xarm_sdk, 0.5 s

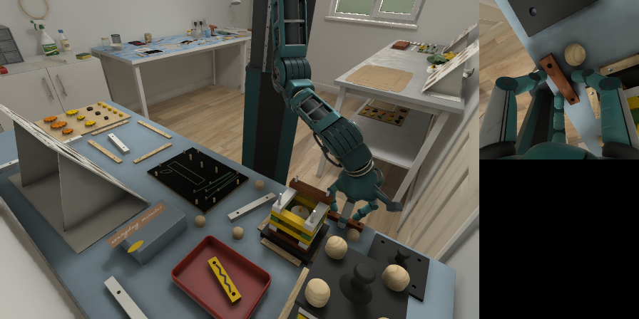R 411 256 16, 0 0 -100, 20 -98 0, 46, tips 0 -31 153, 27 16 152, -27 16 153. Base. Camera 900 75 501, -80 -16 -58, -23 97 3
arm.set_servo_cartesian([410.8, 256.0, 16.0, 179.8, 0.1, 11.3])
arm.set_gripper_position(263)
arm.move_thumb(0.0, -30.9, 152.7)
arm.move_index(27.3, 15.8, 152.4)
arm.move_middle(-27.0, 15.6, 152.7)
base.move(0.0, 0.0, 0.0)

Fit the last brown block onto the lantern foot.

arm.set_servo_cartesian([410.8, 256.0, 16.0, 179.9, 0.0, 11.4])
arm.set_gripper_position(179)
arm.move_thumb(0.0, -23.6, 152.7)
arm.move_index(19.2, 11.2, 152.4)
arm.move_middle(-20.9, 12.0, 152.8)
base.move(0.2, 0.0, 0.0)
